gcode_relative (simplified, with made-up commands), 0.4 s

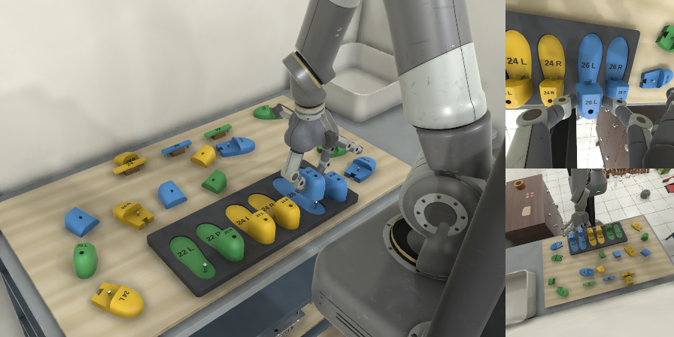R 414 -116 117, 0 -17 -99, 3 -99 17, 39, tips 0 -33 176, 30 126 155, 0 29 179, -30 127 155. Base. Camera -168 576 781, 60 -54 -59, -64 -76 3

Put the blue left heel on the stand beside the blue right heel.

G91 G1 X-5.2 Y-6.2 Z-14.8 A0.0 B0.0 C-1.6 S24.3
